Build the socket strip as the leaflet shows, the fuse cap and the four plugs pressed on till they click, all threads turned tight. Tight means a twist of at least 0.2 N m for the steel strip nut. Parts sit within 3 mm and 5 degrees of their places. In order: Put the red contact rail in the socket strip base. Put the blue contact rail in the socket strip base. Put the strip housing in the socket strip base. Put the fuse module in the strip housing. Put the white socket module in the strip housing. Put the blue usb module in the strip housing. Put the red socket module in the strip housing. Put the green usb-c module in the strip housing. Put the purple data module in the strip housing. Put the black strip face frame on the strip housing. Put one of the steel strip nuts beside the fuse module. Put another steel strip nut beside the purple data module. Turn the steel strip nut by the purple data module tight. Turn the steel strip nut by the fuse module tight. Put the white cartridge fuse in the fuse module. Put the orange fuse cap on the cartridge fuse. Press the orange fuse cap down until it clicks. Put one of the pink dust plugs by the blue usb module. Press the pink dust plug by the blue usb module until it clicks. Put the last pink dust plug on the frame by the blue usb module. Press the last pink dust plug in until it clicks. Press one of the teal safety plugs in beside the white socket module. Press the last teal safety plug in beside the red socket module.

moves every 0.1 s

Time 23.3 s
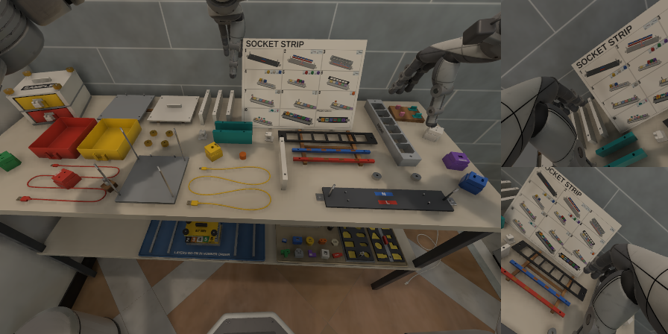C549 R584561350500600500497500600104t509490633i525612635m507613635r489613631e648544275 L490557392500600500503500400104t509510633i525388635m507387635r489387631e413518327

R499499499 L499499499
hold
Rr500489501
Rr499455493
Ri501500500r499437468
Rr500448443
Rr500477451
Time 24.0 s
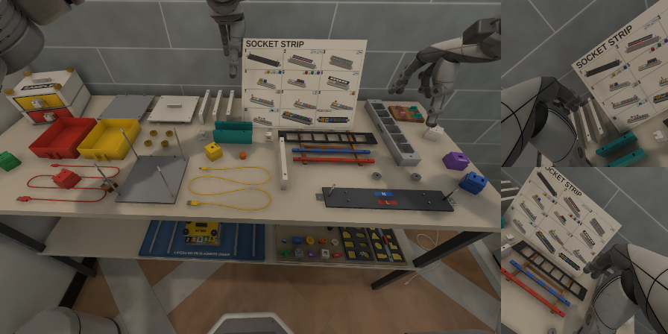C549 R584561350500600500497500600104t509490633i526612635m507613635r488547598e648544275 L490557392500600500503500400104t509510633i525388635m507387635r489387631e413518327

Rr501496474
Rr501501492
hold
B496501499
B485504496
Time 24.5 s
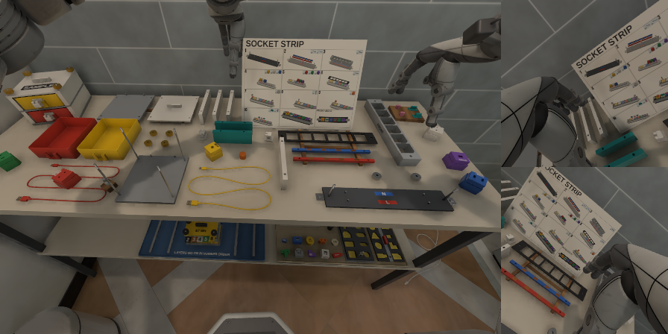C549 R584561350500600499497501600104t509490633i526612635m507613635r489544571e648543274 L490557392500600499503499400104t509510633i525388635m507387635r489387631e413518326

B470508493
B457511490
B449513488
B446514486
B447513487
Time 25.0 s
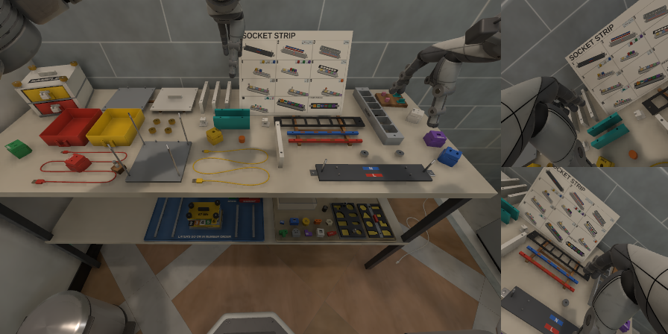C548 R584560349500600500497500600104t509490633i526612635m507613635r489544571e648543276 L490556391500600500503500400104t509510633i525388635m507387635r489387631e413518327

B453512488
B463510491
B476506494
B489502497
hold
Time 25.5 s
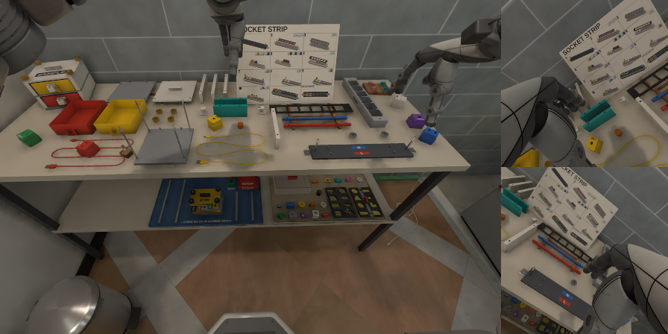C548 R584560351500600500497500600104t509490633i526612635m507613635r489544571e648544277 L490557393500600500503500400104t509510633i525388635m507387635r489387631e414518329

hold
hold
hold
hold
hold
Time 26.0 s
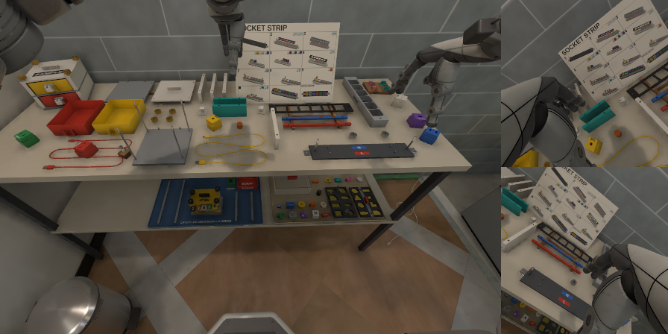C548 R584561350500600500497500600104t509490633i526612635m507613635r489544571e648543275 L490557391500600500503500400104t509510633i525388635m507387635r489387631e413518327

hold
hold
hold
hold
R497499498500500501500
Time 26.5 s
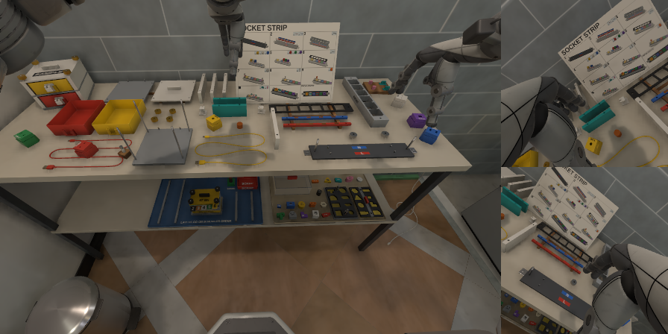C549 R584561350500600500497500600104t509490633i526612635m507613635r489544571e648544275 L490557392500600500503500400104t509510633i525388635m507387635r489387631e413518327

R493501499500501504500
R487502500500502509500e500502500
R480503500499503514500e500502500
R473503500498504518500e500503501
R468503500497506523500e500506501
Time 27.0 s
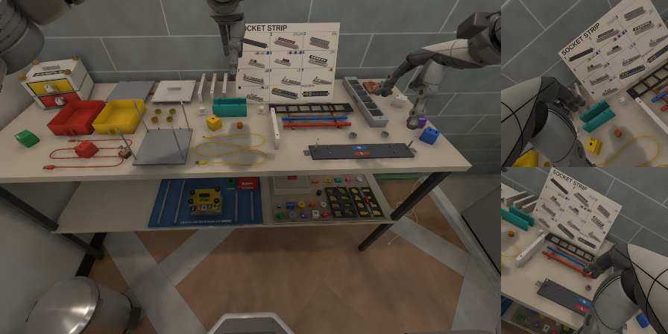C549 R576562350483599499500501600104t509490633i526612635m507613635r489544571e648544275 L490557392500600500503500400104t509510633i525388635m507387635r489387631e413518327

R464501499495508529500e501507498
R460498499492510534500e501509499
R459493499489512538500e501509498 Le502500501
R461488501486515543500e501508496
R465482504481518547500e502510495
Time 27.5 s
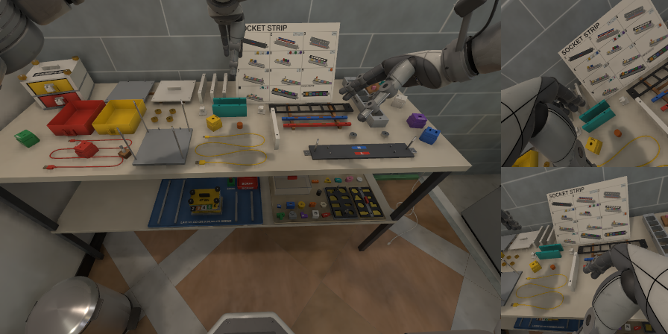C549 R551559350423564494514525596104t509490633i526612635m507613635r489544571e648547273 L490557392500600500503500400104t509510633i525388635m507387635r489387631e413518327

R473477509476521550500e502511497
R483475516472523553500e502511497
R496474524469525557500e501511497
R511476533465527559500e501512497
R526481541462528562500e500515499
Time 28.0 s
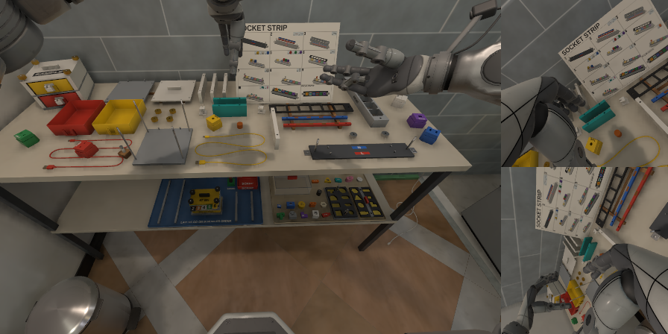C548 R545542363408473527494580560104t509490633i526612635m507613635r489544571e649551271 L490557392500600500503500400104t509510633i525388635m507387635r489387631e413518327

R540487549461529566500
R552494557461530570500
R559505563461530574500
R558517564463529574500
R547530559465527571500
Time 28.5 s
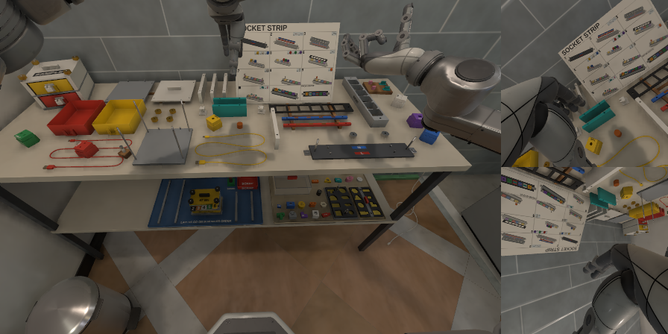C548 R577541398507456589416546529104t509490633i526612635m507613635r489544571e646562278 L490557392500600500503500400104t509510633i525388635m507387635r489387631e413518327

R532540552467525566500e477519540
R516546543469524561500e474513542
R501548533470523556500e472509542
R490548524470523551500e470506541
R482545516471522545500e470502538
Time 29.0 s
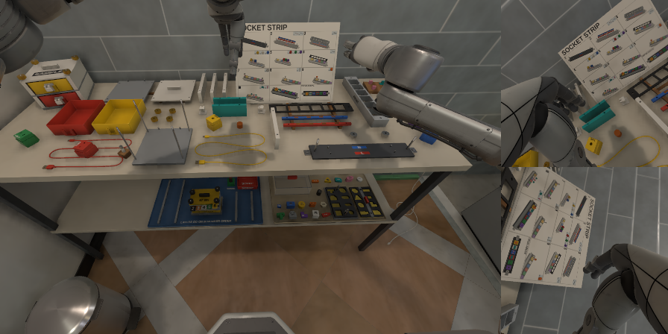C549 R586570420548548573427475564104t509490633i526612635m506613635r489544571e632568299 L490557391500600500503500400104t509510633i525388635m507387635r489387631e413517326

R477539508472521540500e471498534
R474533502474521535500e473498529
R473527498476520530500e474495527
R474520495479518525500e477494523
R476514493482516520500e480494519
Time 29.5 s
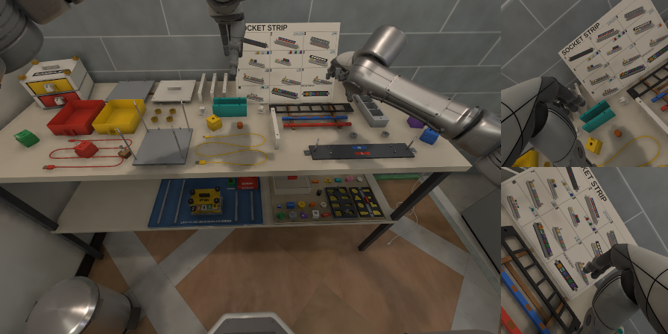C549 R572590420519595524475481595104t509490633i526612635m507613635r489544571e620567313 L490557391500600500503500400104t509510633i525388635m507387635r489387631e413517326

R478510492484514516500e482497515
R481506492487511512500e485497512
R486503494491508508500e488496510
R491502496494505505500e491498507
R496500497
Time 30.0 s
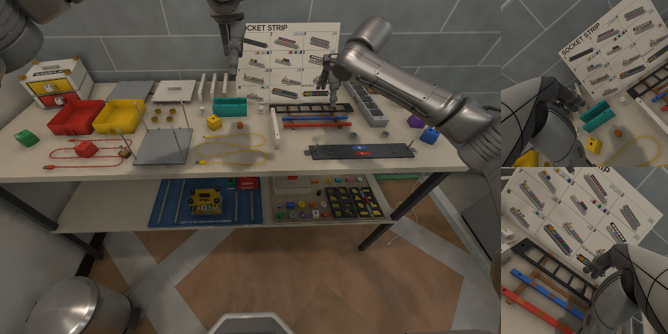C549 R563595416501600500496500600104t509490633i526612635m507613635r489544571e614565318 L490557391500600500503500400104t509510633i525388635m507387635r489387631e413517326

hold
hold
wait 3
R499498498
R498497498
hold
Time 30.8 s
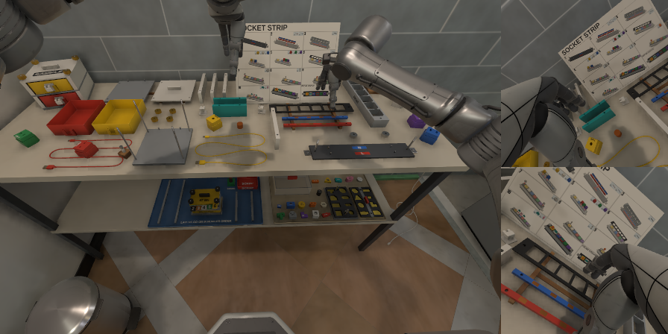C549 R563594415500600500497500600104t509490633i526612635m506613635r489544571e614564318 L490557391500600500503500400104t509510633i525388635m507387635r489387631e413517326

hold
hold
R499508498t501505501i500496501m500496500
R499518498t501509501i500493501m500493500
R500527499t502511500i500490500m500490500
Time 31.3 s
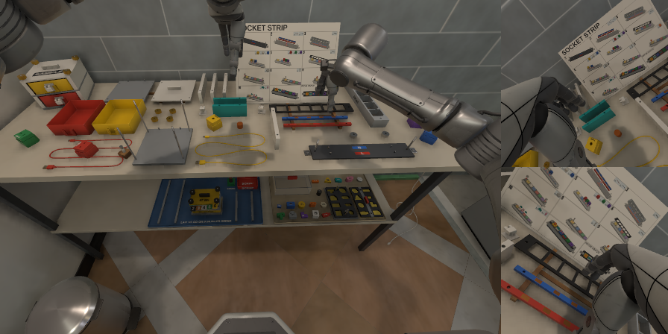C549 R562600415500600500497500600093t510497634i526606636m506607635r489544571e614567318 L490557391500600500503500400104t509510633i525388635m507387635r489387631e413517326

R500531499t502510500i500490499m500490500
R499527499500500501500t502509500i500491499m500490500
R499519498t502509500i500491500m500490500
R499509498t502510500i500490500m500489500
Rt502511500i500489500m500489500
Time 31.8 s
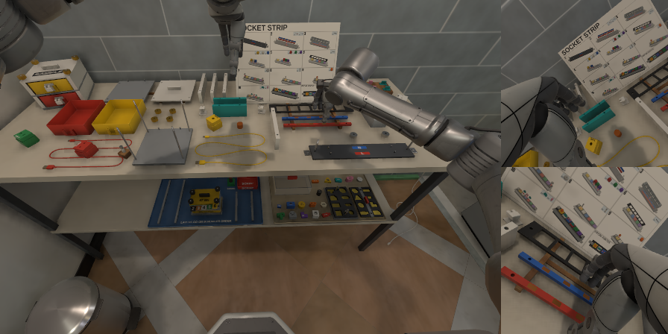C549 R562611415499600500497500600065t512511634i526591635m506592635r489544571e613574316 L490557391500600500503500400104t509510633i525388635m507387635r489387631e413517326

Rt502510500i500489500m500489500
Rt502509500i500490500m500489500
Rt501509500i500490500m500489500
Rt501509500i500490500m500489500
Rt501508500i500495500m500495500
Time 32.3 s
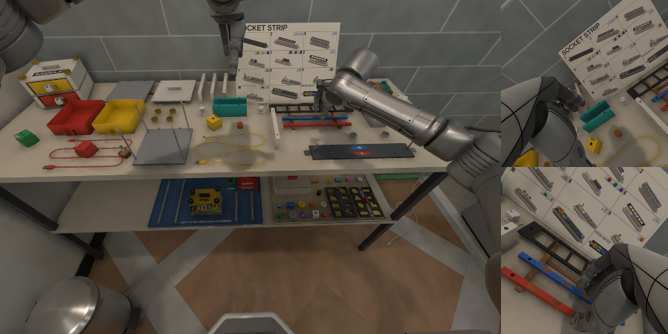C549 R562611415499600500497500600029t515527634i526573635m506573635r489544571e613574316 L490557391500600500503500400104t509510633i525388635m507387635r489387631e413517326

Rt500502500i500496500m500496500
Rt500503500
Rt500509498i499494499m500494498r500500499
Rt500500501i500499500m500499500r501500500
Rt500502500i500499500m500499500
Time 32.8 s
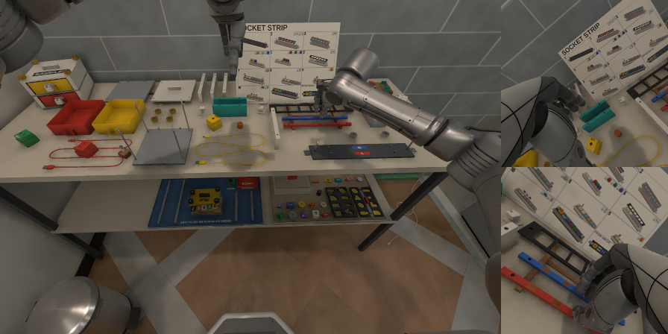C549 R562611415499600500497500600020t516532634i525569635m506568635r489544571e613574316 L490557391500600500503500400104t509510633i525388635m507387635r489387631e413517326

Rt499497501i500502501m500502501r500500501
Ri500501500
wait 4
R499500499
R499507499
R499514499500500499500
R499517499
